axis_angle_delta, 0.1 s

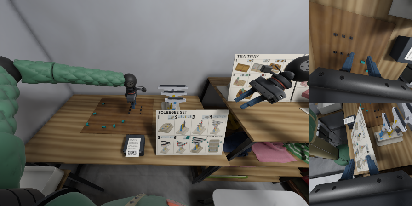R 531 -349 376, -5 62 -79, 100 9 0, 36. L 673 216 165, 0 0 -100, -100 -6 0, 38. Base. Camera 143 7 698, 73 8 -68, 11 -99 0

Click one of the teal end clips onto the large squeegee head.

right position: 0.0 0.0 0.0; rotation: -0.90 0.38 0.21 0.1
left position: -2.0 4.7 -4.1; rotation: 0.09 0.11 -0.99 0.5
base: 0.0 0.0 0.0
